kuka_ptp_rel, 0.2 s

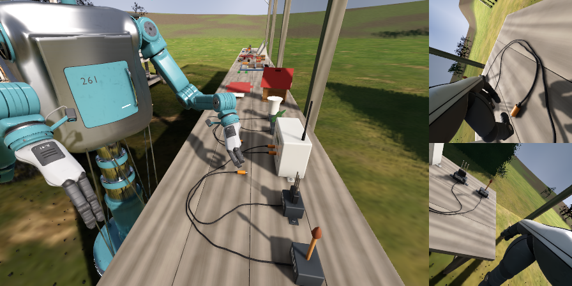R joints 14 19 -6 131 14 -100 18, 429 -245 153, 0 0 -100, 100 0 0, 96, tips 15 -12 123, 21 106 124, 4 106 125. L joints 25 21 -21 93 33 -62 -45, 545 197 47, 34 22 -91, -54 84 0, 15, tips 18 -26 107, 17 -68 108, 7 -44 74. Torso joints 366. Base. Camera 816 -310 450, -53 69 -49, 80 60 -1

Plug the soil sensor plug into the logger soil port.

L: PTP_REL {A1 -0.10, A2 -0.11, A3 -0.08, A4 0.01, A5 -0.45, A6 0.05, A7 0.28}
L: GRIP(14.6)
